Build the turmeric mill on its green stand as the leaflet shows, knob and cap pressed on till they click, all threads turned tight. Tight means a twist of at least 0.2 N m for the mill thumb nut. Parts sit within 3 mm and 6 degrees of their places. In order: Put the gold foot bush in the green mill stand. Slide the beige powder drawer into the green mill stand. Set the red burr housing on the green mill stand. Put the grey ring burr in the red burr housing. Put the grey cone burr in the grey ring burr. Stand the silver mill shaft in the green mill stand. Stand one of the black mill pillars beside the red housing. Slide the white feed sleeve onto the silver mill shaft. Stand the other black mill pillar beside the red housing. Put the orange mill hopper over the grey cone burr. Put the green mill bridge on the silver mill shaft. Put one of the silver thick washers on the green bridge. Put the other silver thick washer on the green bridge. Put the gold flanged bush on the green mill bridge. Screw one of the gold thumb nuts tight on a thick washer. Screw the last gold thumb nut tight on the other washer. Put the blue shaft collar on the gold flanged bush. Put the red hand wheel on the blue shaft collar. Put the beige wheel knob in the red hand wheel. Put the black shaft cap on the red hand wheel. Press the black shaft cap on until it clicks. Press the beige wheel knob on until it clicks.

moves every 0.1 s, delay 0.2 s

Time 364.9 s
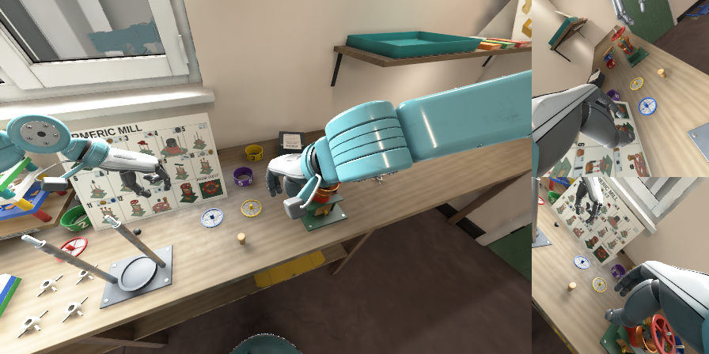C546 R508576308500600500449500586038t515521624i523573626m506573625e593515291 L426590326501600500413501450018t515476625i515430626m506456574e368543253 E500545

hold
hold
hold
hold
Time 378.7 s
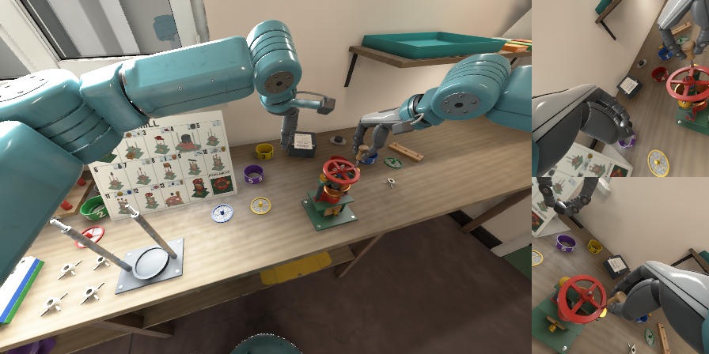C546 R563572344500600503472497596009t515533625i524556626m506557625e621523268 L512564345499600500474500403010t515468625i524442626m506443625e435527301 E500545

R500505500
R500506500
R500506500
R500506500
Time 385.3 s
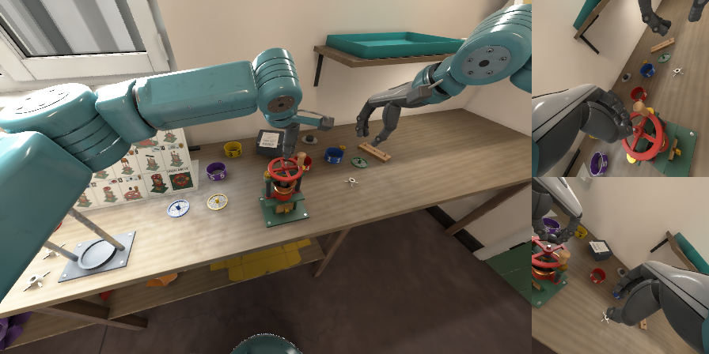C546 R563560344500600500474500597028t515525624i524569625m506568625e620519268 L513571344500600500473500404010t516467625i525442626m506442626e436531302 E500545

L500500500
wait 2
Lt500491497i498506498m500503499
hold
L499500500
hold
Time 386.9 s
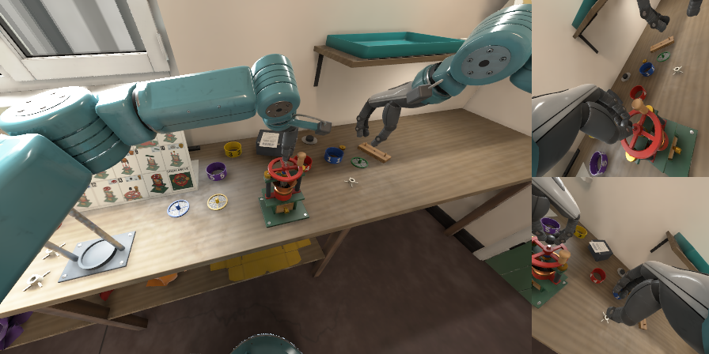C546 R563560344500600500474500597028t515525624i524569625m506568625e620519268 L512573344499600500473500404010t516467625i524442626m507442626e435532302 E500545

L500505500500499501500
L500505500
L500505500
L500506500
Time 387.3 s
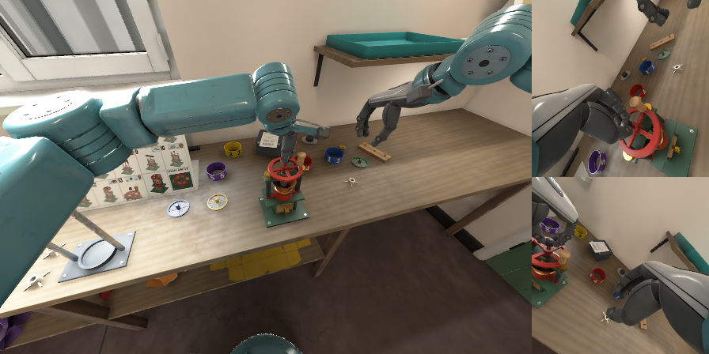C546 R563560344500600500474500597028t515525624i524569625m506568625e620519268 L512575344498600500474500403010t516467625i524442626m507442626e435533302 E500545

L500506500
L500505500t500496499i499503499m500502499
Lt500501500i500501500m500501500
Li500499500m500499500
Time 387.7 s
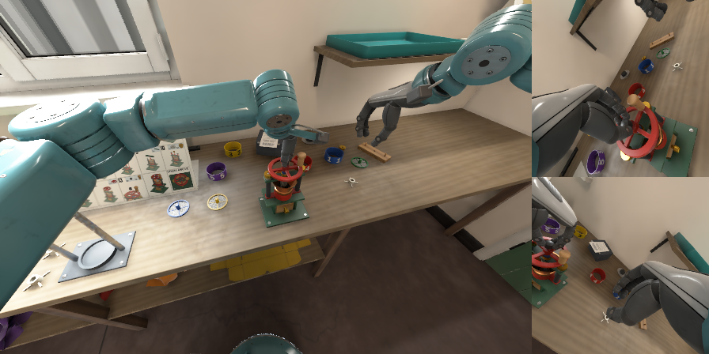C546 R563560344500600500474500597028t515525624i524569625m506568625e620519268 L512578344498600500474500403010t516467625i524442626m507442626e435534302 E500545

Lt500501500i500498500m500498500
Lt500502500i500497500m500497500
Lt500503500i500497500m500496500
Lt500507500i500492500m500491500
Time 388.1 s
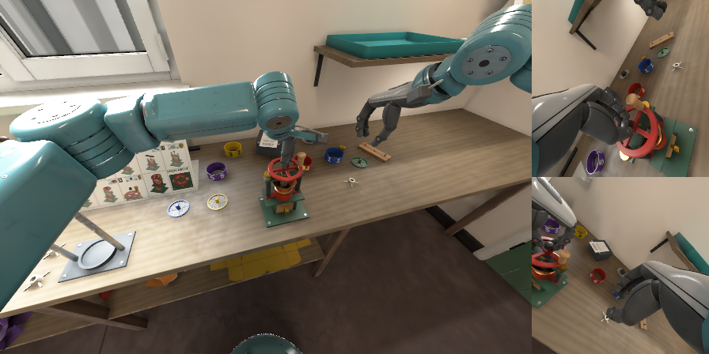C546 R563560344500600500474500597028t515525624i524569625m506568625e620519268 L512578344498600500474500403014t516469625i524440626m507441626e435535302 E500545

Lt500504500m500493500
Li499495499
hold
Lt500499500
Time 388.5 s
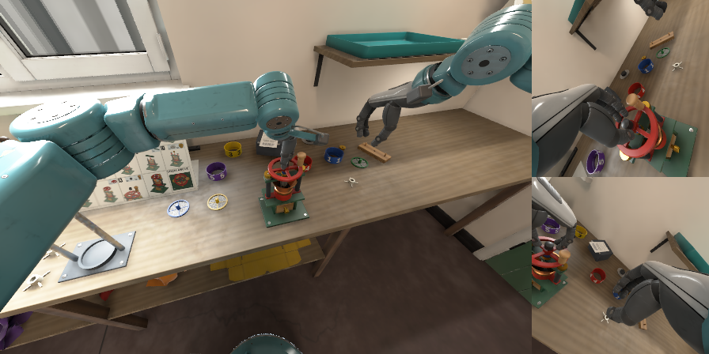C546 R563560344500600500474500597028t515525624i524569625m506568625e620519268 L512578344498600500474500403027t515474625i524432626m507432626e435535302 E500545

Lm500500499
hold
Li500501500
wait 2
L500494500
L500488500
L500483500
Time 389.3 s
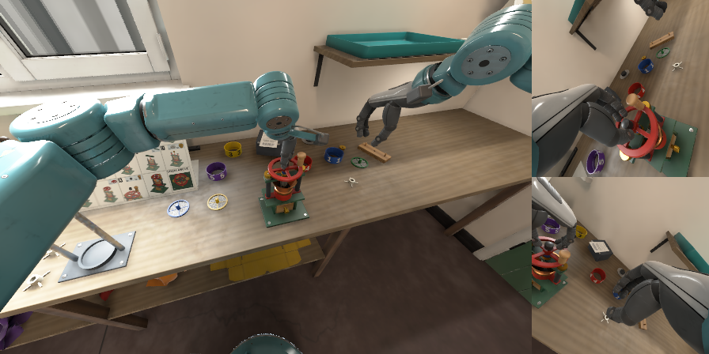C546 R563560344500600500474500597028t515525624i524569625m506568625e620519268 L512577344498600500474500403026t515474625i523433625m507432625e435534302 E500545

L500483500
L500485500e501490499
L500489500e501491499
L500494500
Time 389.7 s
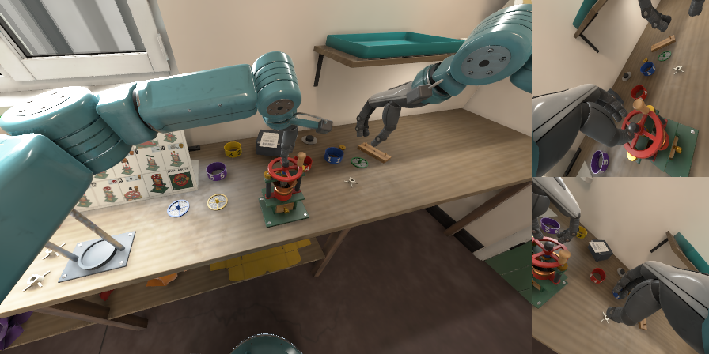C546 R563560344500600500474500597028t515525624i524569625m506568625e620519268 L512570344498600500474500403026t515474625i523433625m507432625e436531302 E500545

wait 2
L500500500i500499500
Lt515493500i501489501m500495502
Lt539476491i503464498m500478505
Lt550457476i503440485m499444498
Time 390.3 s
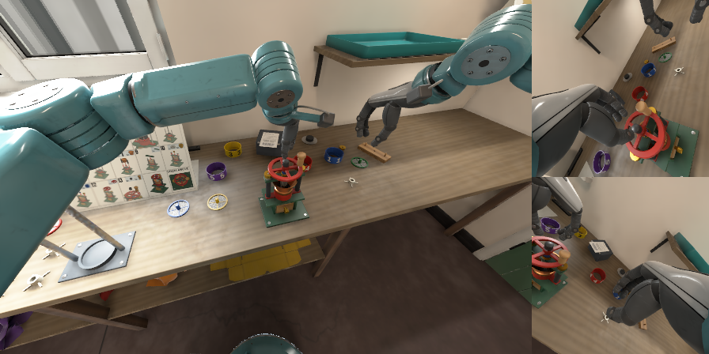C546 R563560344500600500474500597028t515525624i524569625m506568625e620519268 L512569344498600500474500403026t516473625i523433625m507432625e436529302 E500545

Lt537443461i502440475m498431485
Lt504441454i500460477m498444478
Lt489460468i500481484m498470481
Lt489481484i500495496m499488490
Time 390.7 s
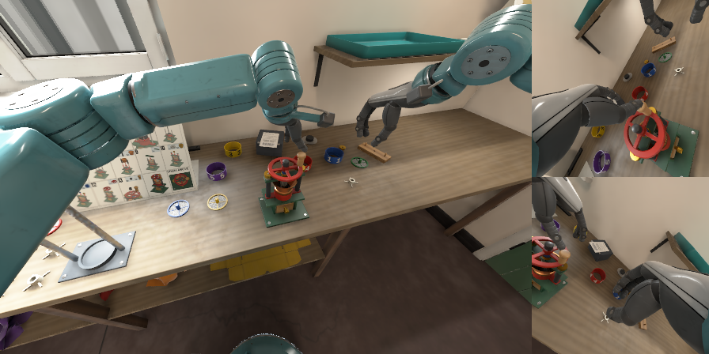C546 R563560344500600500474500597028t515525624i524569625m506568625e620519268 L512569344498600500474500403041t570427598i527370610m506371622e436529302 E500545

Lt496497498i496510509m499500500
Lt498513509i491540525m499536517
Lt491528513i491571526m500586506
Lt478541510i495580513m502594470
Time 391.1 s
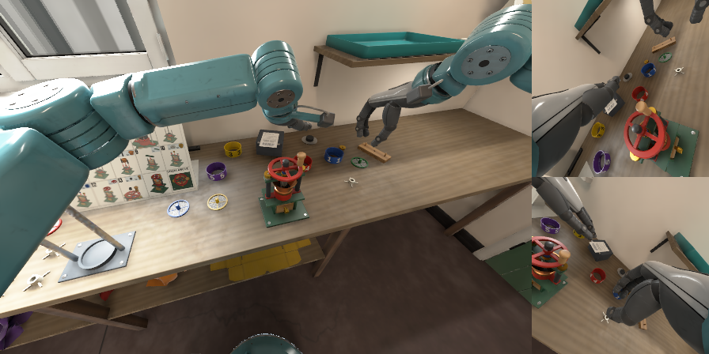C546 R563560344500600500474500597028t515525624i524569625m506568625e620519268 L512569344498600500474500403026t558398575i526361603m504352608e436529302 E500545

Lt468544498i499554502m503567453
Lt475533494i500526497
Lt484519494i500506499
Lt494507497m500501493
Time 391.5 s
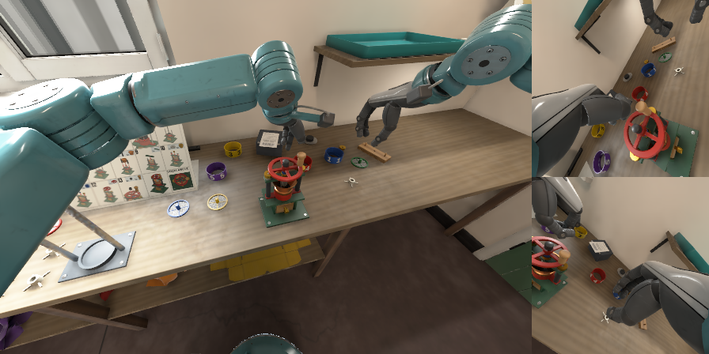C546 R563560344500600500474500597028t515525624i524569625m506568625e620519268 L512569344498600500474500403000t532441586i517446626m506454585e436529302 E500545

L500500500501500499500t498502498i500503499
L499500499505500496500t498502499i500504499
L498501499510500493500
L497504498513500492500
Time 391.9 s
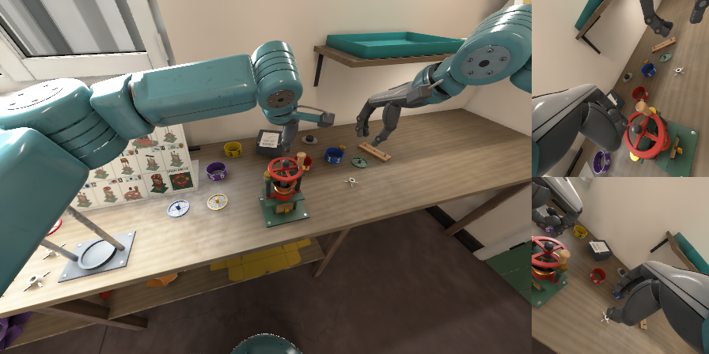C546 R563560344500600500474500597028t515525624i524569625m506568625e620519268 L512569344499600501474500403000t523454581i517449626m506456575e435529302 E500545

L498507498514500491500
L499509498514501491500
L499508498513501491500
L499506498508500494500
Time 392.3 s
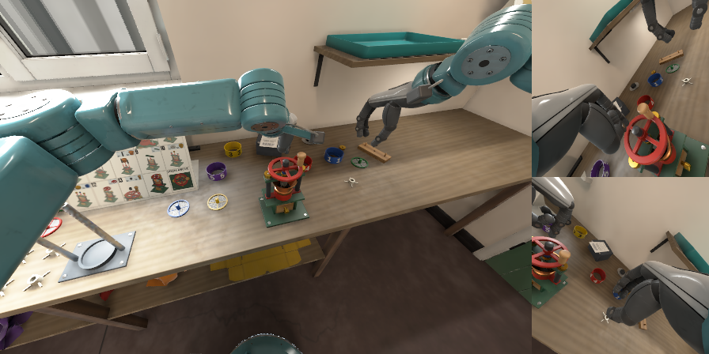C546 R563560344500600500474500597028t515525624i524569625m506568625e620519268 L512570344510598518475519405000t521455581i517452625m506456574e428533301 E500545

L500502499503500498500
hold
hold
hold
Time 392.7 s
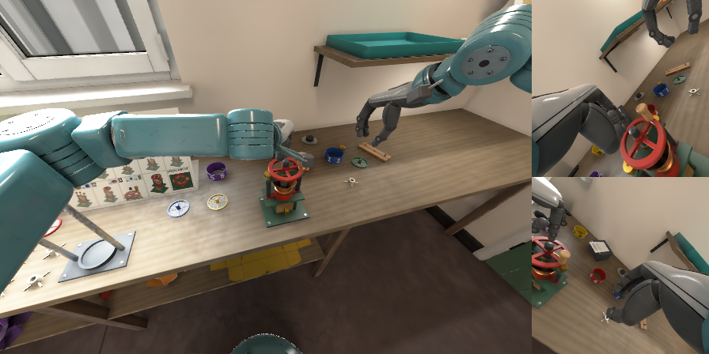C546 R563560344500600500474500597028t515525624i524569625m506568625e620519268 L512572344518594529476533409000t521456581i517452625m506456574e424538301 E500545

L500501499
L501501497
L501503497
L500504499e500499500
L500505500
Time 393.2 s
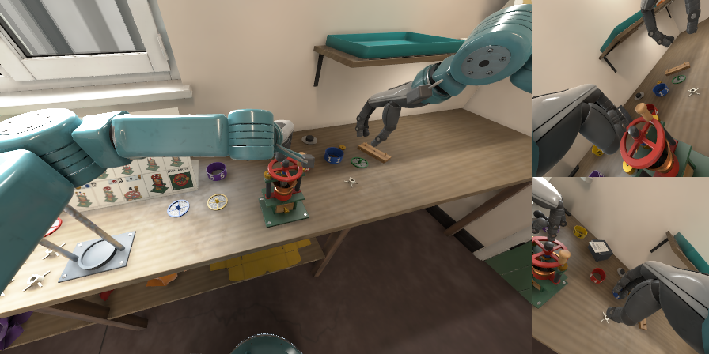C546 R563560344500600500474500597028t515525624i524569625m506568625e620519268 L512573343517594529476533409000t521456581i517452625m506456574e424538301 E500545

L500504500
L500505500
L500505500
L500506500
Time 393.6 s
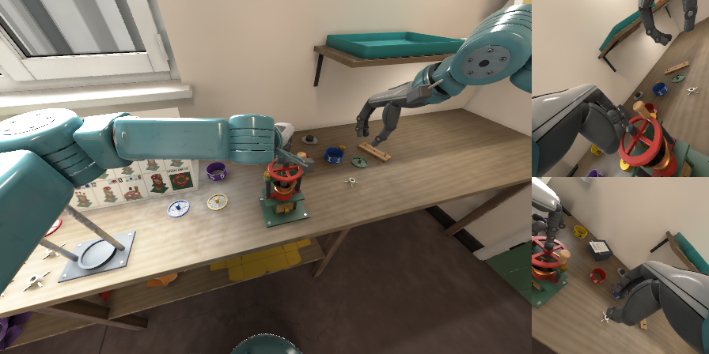C546 R563560344500600500474500597028t515525624i524569625m506568625e620519268 L512575343517594529476533409000t521456581i517452625m506456574e424539301 E500545

L500506500
L500508500
L499509500
hold
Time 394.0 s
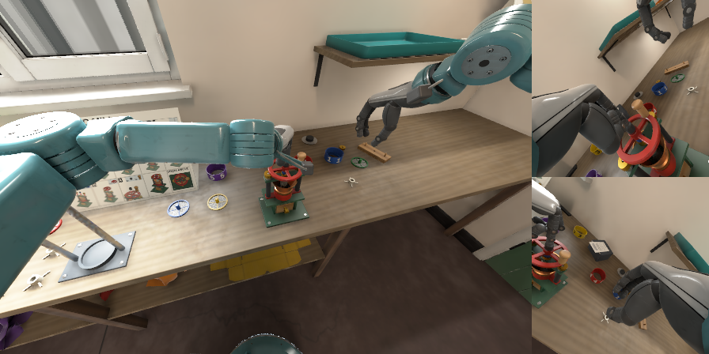C546 R563560344500600500474500597028t515525624i524569625m506568625e620519268 L512576343518594530476534409000t521456581i517451625m506456574e424540301 E500545

Li500502499
hold
Li501503499
Li501506498
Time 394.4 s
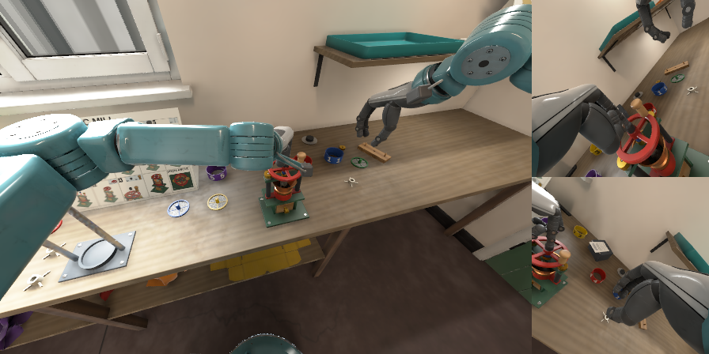C546 R563560344500600500474500597028t515525624i524569625m506568625e620519268 L512576343518594530476534409000t521456581i517450625m506456574e424540301 E500545

L500503501
L500495500i500504499
L501486501499502500500
L504478502500505500500
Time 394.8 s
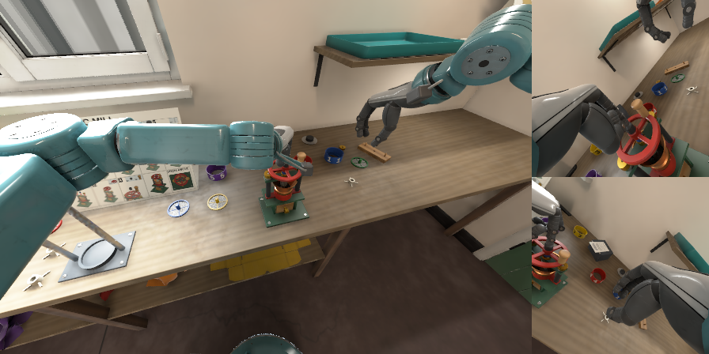C546 R563560344500600500474500597028t515525624i524569625m506568625e620519268 L512576343517594529476533409000t521456581i518454624m506456574e424539301 E500545

L509478504500508500500i500498501e499484499
L516481506500511500500i500498501e505487500
L519488507500512500500e508494501
L519496507500511500500e509500502
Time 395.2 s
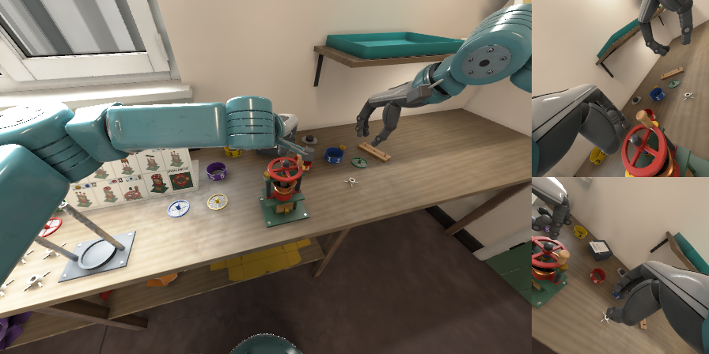C546 R563560344500600500474500597028t515525624i524569625m506568625e620519268 L515568344520594528469533411000t521456580i517453624m506456574e424536301 E500545

L514504506500508500500
L508509503500507500500
L504509501500505500500
L501505500
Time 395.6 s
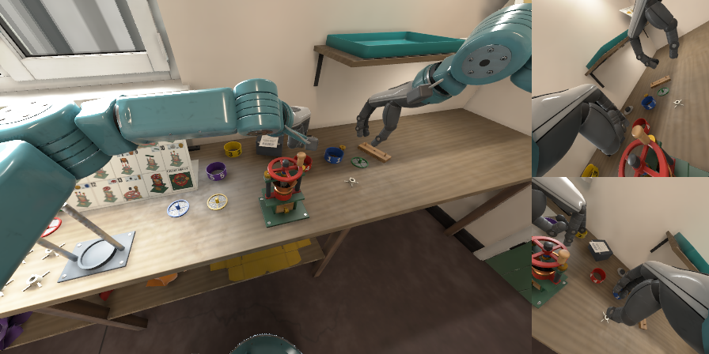C546 R563559344500600500474500597028t515525624i524569625m506568625e620519268 L522567347523594525456533416000t521456580i518453624m506456574e427534301 E500545

hold
hold
hold
hold
L500503500500500499500
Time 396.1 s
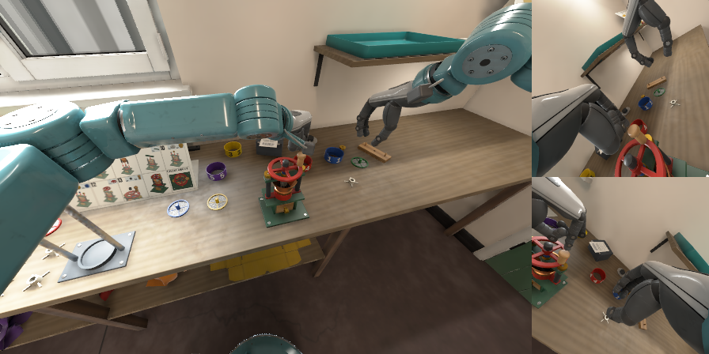C546 R563559344500600500474500597028t515525624i524569625m506568625e620519268 L522569347524594524454533418000t521456580i518453624m506456574e427536301 E500545

L500506499
L500507499
L500506499
L500505500
L500505500
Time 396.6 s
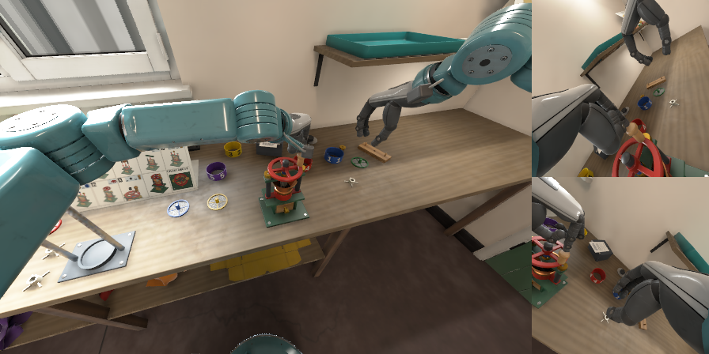C546 R563559344500600500474500597028t515525624i524569625m506568625e620519268 L522570346525594524454533418000t521456580i518453624m506456574e427537301 E500545

L500505500
L500506500
L500506500
L500507500i499499500
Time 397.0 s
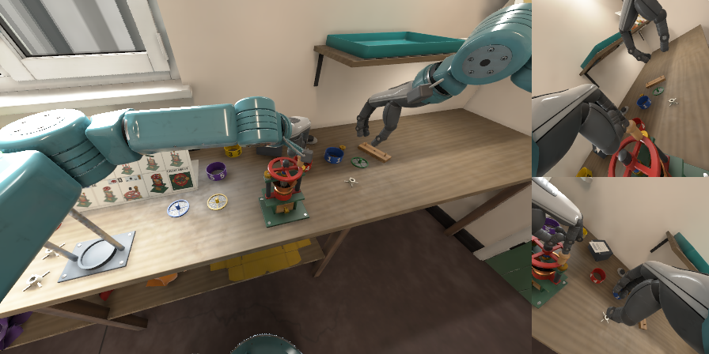C546 R563559344500600500474500597028t515525624i524569625m506568625e620519268 L523573346525594524454533418000t521456580i518453624m506456574e427539301 E500545

L499507500
hold
Li499498501
hold
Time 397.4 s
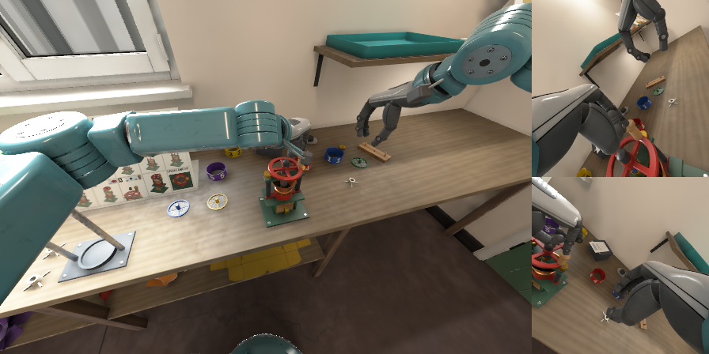C546 R563559344500600500474500597028t515525624i524569625m506568625e620519268 L523573347525594525454534418000t521456580i517452624m506456574e427540302 E500545

hold
Li500501500
L499507501
L499509501i500502499
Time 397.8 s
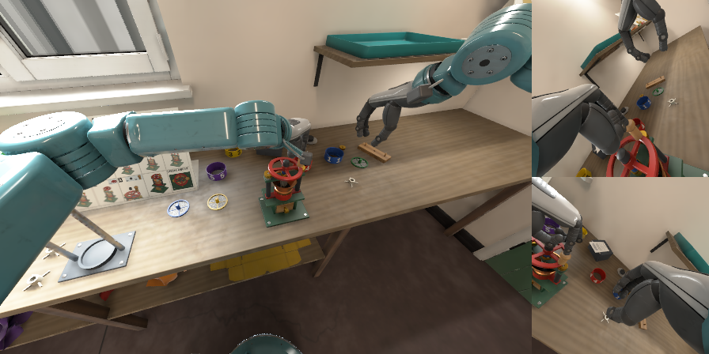C546 R563559344500600500474500597028t515525624i524569625m506568625e620519268 L523573346526593525454534418000t521456580i517450625m506456574e426540302 E500545

L499510501i500502499
L499511501
L499512501
L499514500
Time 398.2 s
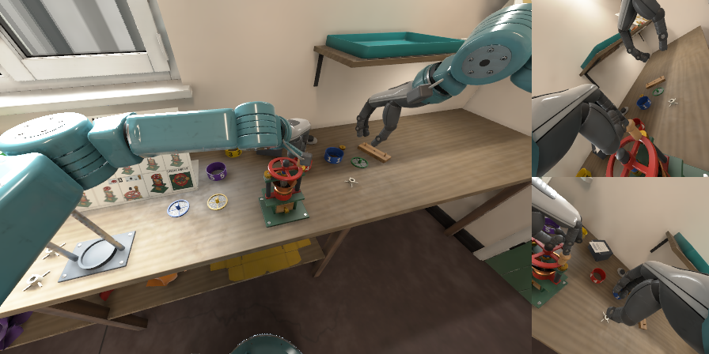C546 R563559344500600500474500597028t515525624i524569625m506568625e620519268 L523573347526593525454534418000t521456580i517452625m506456574e426540302 E500545

L499515500
L499517500
L499518500
L499520500
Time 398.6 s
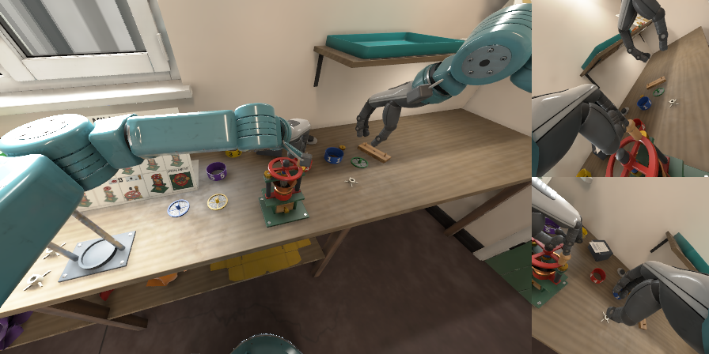C546 R563559344500600500474500597028t515525624i524569625m506568625e620519269 L523573347526593526454535418000t521456580i517452624m506456574e426541302 E500545

L499521501
hold
hold
L499512500e501499500
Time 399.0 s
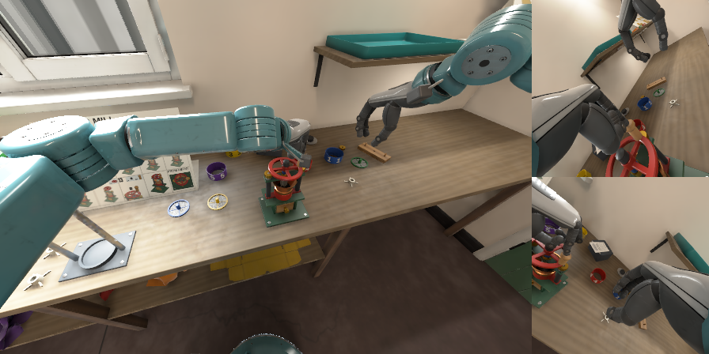C546 R563559344500600500474500597028t515525624i524569625m506568625e620519269 L523574347527593526454536419000t521456580i517452625m506456574e426541302 E500545

L499503500e501493500
L499493501
R498500500 L498483500
R490500500 L492480497499500501500i500499500
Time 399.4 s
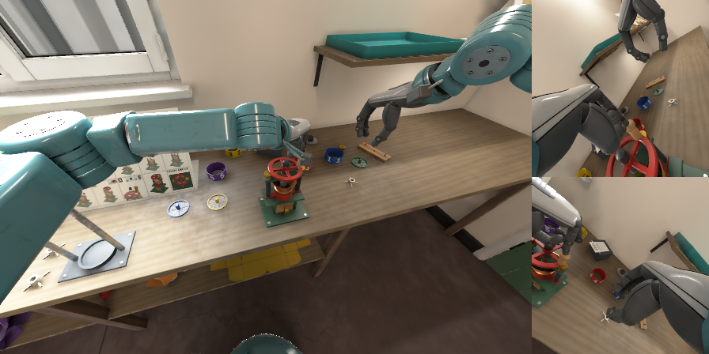C546 R563560344500600500474500597028t515525624i524569625m506568625e620519268 L522573346525594524454534418000t521456580i517453624m506456574e426539301 E500545

R481503500 L485484494i500499500
R471505501 L476490492498499502500
R462506501 L469493489498498502500i500499500
R454507501e475490523 L462495485498498502500e466492489
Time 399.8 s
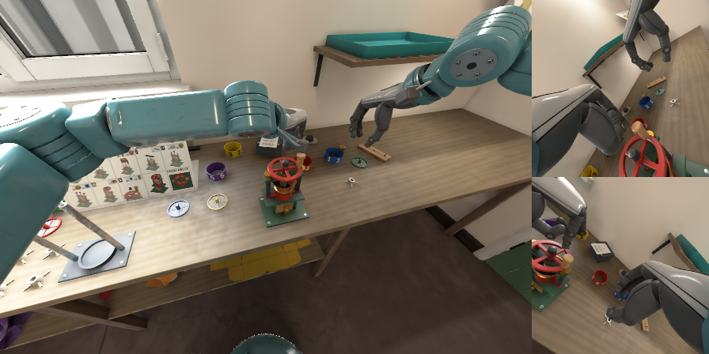C546 R558560344500600500474500597028t515525624i524569625m506568625e618518270 L518566345524594523454532417000t521456580i518455624m506456574e424535301 E500545

R450509501e470489526 L457497483497498502500i500499500e462492486
R448509501e466491526 L457498484497498503500e464494484
R448510500e464494526 L461499485497499503500i499497501e468498484
R452510500e465496523 L468500487498499502500e473499485
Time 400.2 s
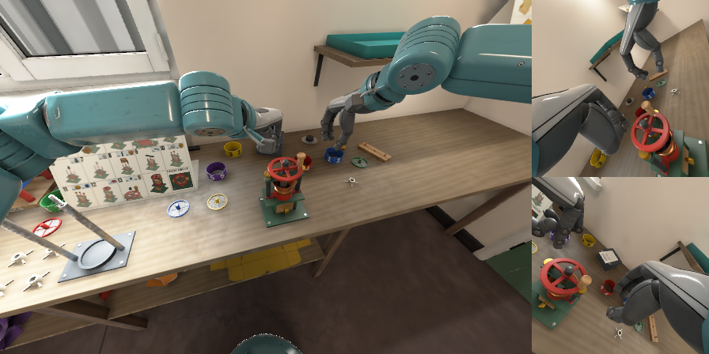C546 R536564345500600500474500597028t515525624i524569625m506568625e605513282 L500564338520596521456528415000t521456580i518455623m506456574e407532295 E500545

R457512501e467498520 L473500490498499502500i500498501e476497486
R465513501 L479500493i500498501
R473514500 L485500495499499501500
R483518500 L493500497
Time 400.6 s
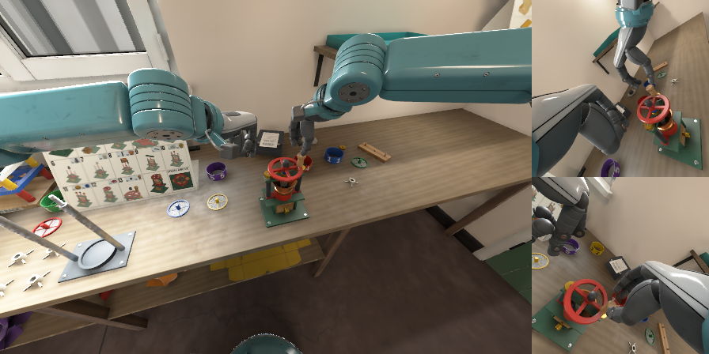C546 R519568345500600500474500597028t515525624i524569625m506568625e594512289 L489564333518597519456525414000t521456580i518454624m506456574e399531290 E500545

R492521500 L498500499
R498521501
R500516500
R500509500
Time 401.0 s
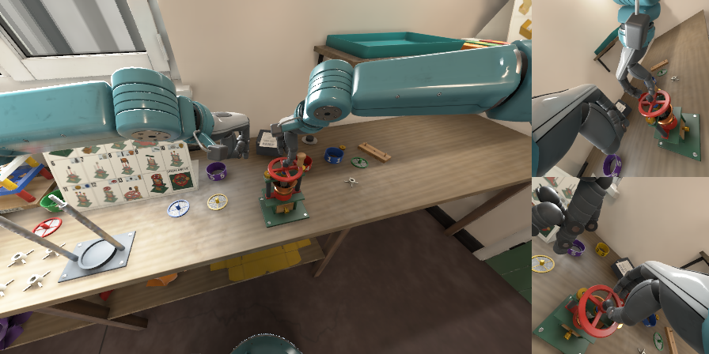C546 R513575345500600500474500597028t515525624i524569625m506568625e587515293 L486564332517597518457524413000t521456580i518453624m506456574e395531288 E500545

R500503500
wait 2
Rt500504500i500496500m500496500
hold
Ri500496500
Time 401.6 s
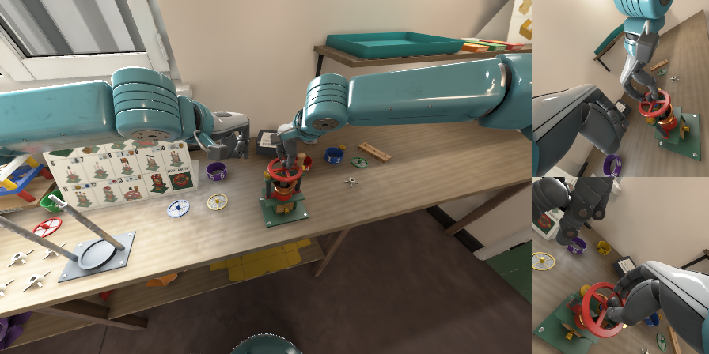C546 R513579345500600500474500597028t515525624i524569625m506568625e587517294 L486564332517597518457524413000t521456580i518453624m506456574e395531288 E500545

Rt500503500i500496500m500496500
Rt500498500i500496500m500496500
Ri500496500m500496500
Ri500495500m500496500
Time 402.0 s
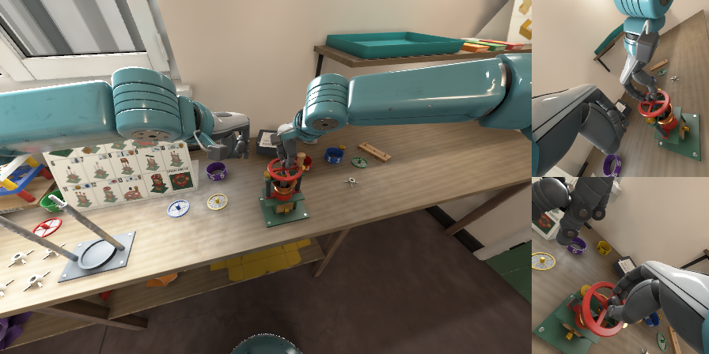C546 R513579345500600500474500597021t515529624i524565625m506564625e587517294 L486564332517597518457524413000t521456580i518453624m506456574e395531288 E500545

Ri500495500m500496500
Ri500495500m500496500
Ri500495500m500496500
Ri500495500m500496500
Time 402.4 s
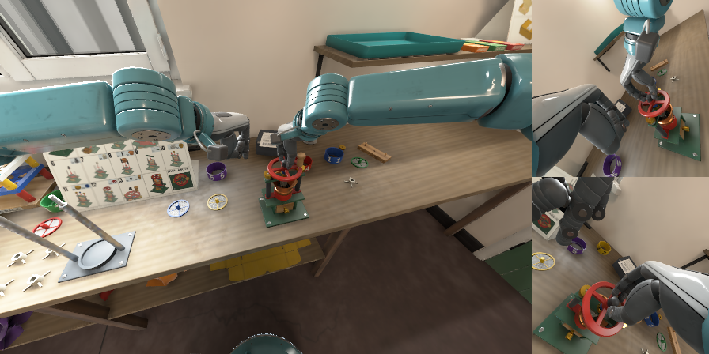C546 R513579345500600500474500597018t515527624i524559625m506559625e587517294 L486564332517597518457524413000t521456580i518453624m506456574e395531288 E500545

Ri500494500m500496500
Ri500500499m500496500
Rt500503500i499498499m500500499
Rt500506499i499498498m500500499
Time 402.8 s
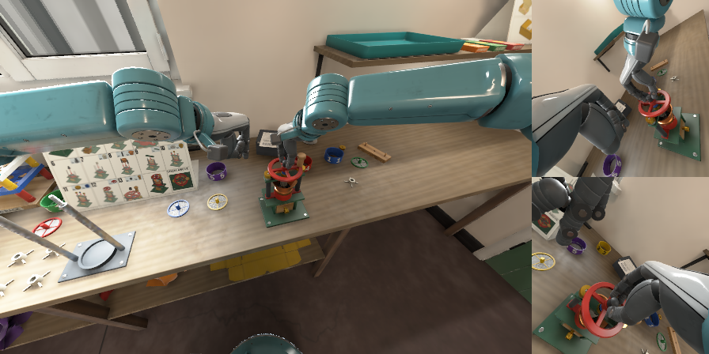C546 R513579345500600500474500597014t515526624i524555626m506554625e587517294 L486564332517597518457524413000t521456580i518453624m506456574e395531288 E500545

Ri499497499
Ri499496499m500499500
R500499500
R500497500
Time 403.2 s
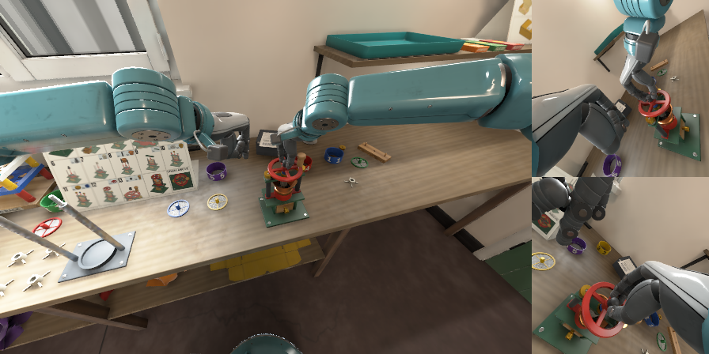C546 R513579345500600500474500597012t515528624i524555625m506554624e587517294 L486564332517597518457524413000t521456580i518453624m506456574e395531288 E500545

hold
R500497500
hold
Rt501505499m500498499
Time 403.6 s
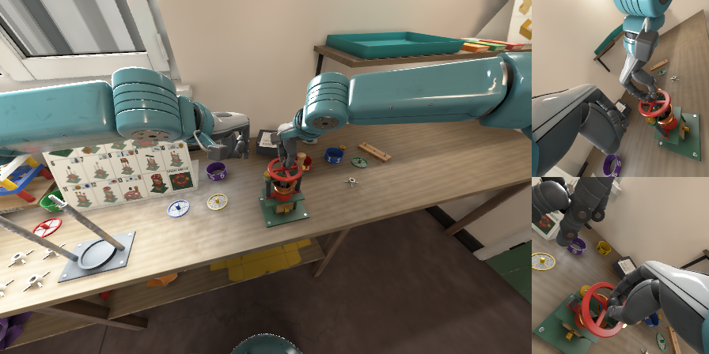C546 R513578345500600500474500597012t515528624i524555626m506554625e587517294 L486564332517597518457524413000t521456580i518453624m506456574e395531288 E500545

hold
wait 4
R500501500
R500503500t501504500i500497499m500499500
R500503500t500501500i500499500
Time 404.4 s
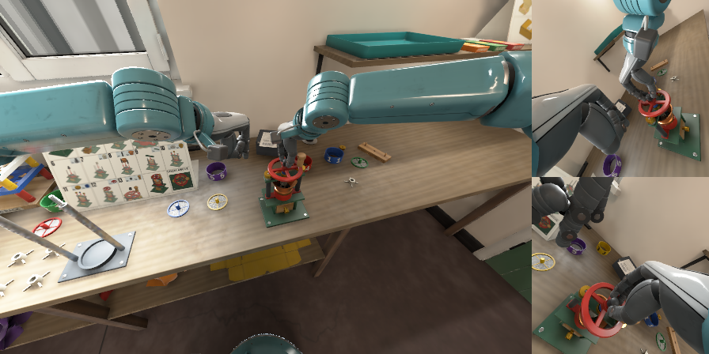C546 R513578345500600500474500597012t515528624i524555626m507553625e587517294 L486564332517597518457524413000t521456580i518453624m506456574e395531288 E500545

Rt500499500i500501500m500501500
Rt500499500i499502500m500502500
Rt500498500i499502500m500503500
Rt500497500i500503500m500503500
